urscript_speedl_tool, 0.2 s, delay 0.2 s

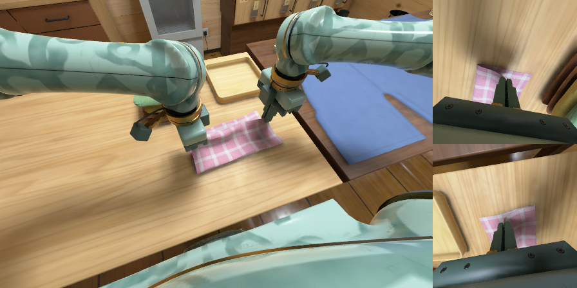R 145 352 292, -2 100 2, 40 3 -91, 3. L -61 351 204, -1 100 3, -40 -3 92, 3. Base. Head -18 60. Camera 403, 0 87 50, 100 0 0

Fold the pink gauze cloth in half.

speedl(in_tool([0.002, -0.050, 0.061, 0.22, -0.02, 0.00]), a=5) # right
rq_move(243) # right
speedl(in_tool([0.001, 0.049, 0.062, -0.22, 0.02, -0.03]), a=5) # left
rq_move(245) # left
set_base([0.000, 0.000, 0.00])
set_head([0.00, 0.00])
